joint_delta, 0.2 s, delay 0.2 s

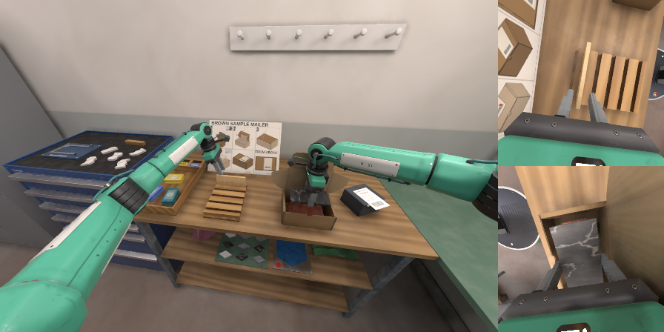R joints 98 30 -104 86 -82 80 -37, 659 -151 118, 0 1 -100, 100 1 0, 75. L joints 73 27 -55 54 80 -95 112, 777 248 117, 0 -34 -94, -100 -1 0, 30. Torso joints 633. Base. Camera 145 14 592, 82 13 -56, 15 -99 0

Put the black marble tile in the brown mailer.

R482497494496487484500490 L490498500495495510494500 B500500500
